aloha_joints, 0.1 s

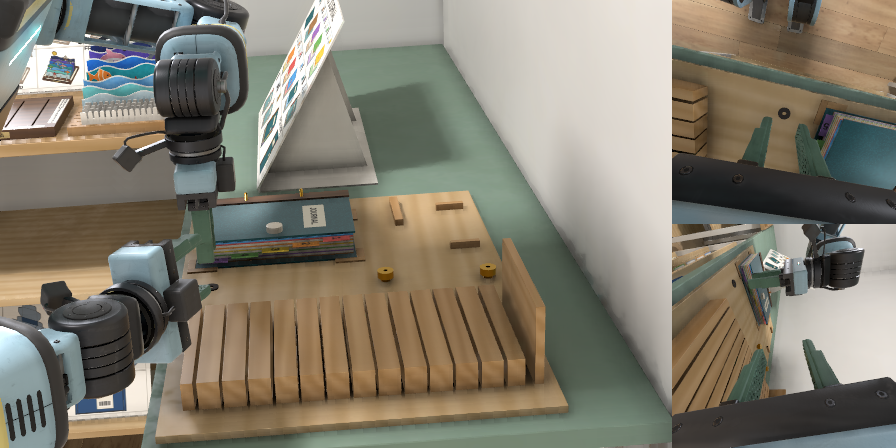R joints 13 62 -22 137 129 -19 -5, 335 -126 145, 36 93 -8, -8 12 99, 45. L joints 99 35 -90 133 69 -92 97, 330 108 67, 1 0 -100, 0 100 0, 30. Torso joints 373. Base. Camera 446 -1199 628, 4 92 -38, 100 -6 -5
[1.728, 0.607, -1.577, 2.319, 1.205, -1.612, 1.700, 0.27, 0.222, 1.076, -0.386, 2.390, 2.251, -0.323, -0.084, 0.41, 0.373, 0.000, 0.000, 0.000]

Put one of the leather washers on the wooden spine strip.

[1.695, 0.608, -1.628, 2.283, 1.139, -1.568, 1.680, 0.27, 0.222, 1.076, -0.386, 2.390, 2.251, -0.323, -0.084, 0.41, 0.373, 0.000, 0.000, 0.000]
